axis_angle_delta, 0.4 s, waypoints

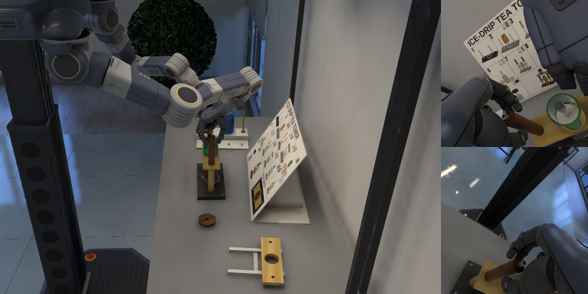R 450 -6 223, 0 0 -100, -100 9 0, 26, tips 15 26 124, 24 67 125, 7 68 125, -10 40 66, -21 39 59. L 448 133 220, 0 -1 -100, -100 -8 0, 26, tips 15 -26 124, 23 -67 125, 6 -67 125, -10 -40 66, -22 -40 59. Base. Camera 384 -1287 939, 6 86 -50, 100 -6 2

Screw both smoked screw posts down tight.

right position: 0.0 -0.1 0.0; rotation: -0.12 -0.06 0.99 1.0; gripper: 2.5; thumb: 0.0 0.1 0.0; index: 0.0 0.0 0.0; middle: 0.0 -0.2 0.0; ring: 0.0 0.0 0.0; little: 0.0 0.0 0.0
left position: -0.1 0.1 -0.2; rotation: 0.33 0.45 0.83 1.2; gripper: 2.5; thumb: 0.0 -0.2 0.0; index: 0.0 0.1 0.0; middle: 0.0 0.1 0.0; ring: 0.0 -0.1 0.0; little: 0.1 0.1 0.1
base: 0.0 0.0 0.0
